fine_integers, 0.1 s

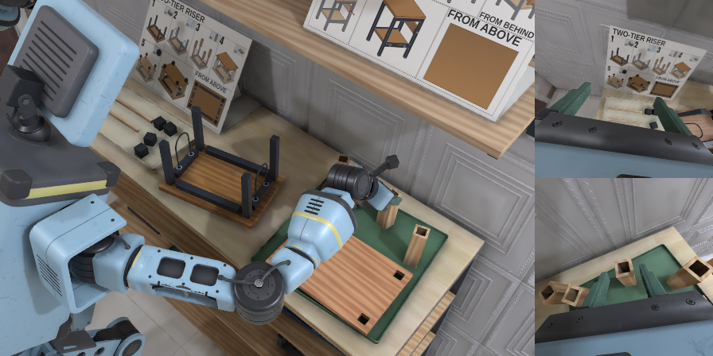R 687 -549 144, 72 -13 -68, -19 -98 -1, 54. L 489 341 351, 76 0 -65, -1 -100 -1, 110. Base. Camera -161 -914 1158, 50 45 -74, 67 -74 1
68665,-54855,14447,28075,-2724,12205,5357,48856,34110,35100,-28432,148,-13179,11000,0,0,0

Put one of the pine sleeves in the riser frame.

69581,-54967,12848,28079,-2729,12182,5357,48880,34107,35090,-28433,149,-13177,11000,0,1,1
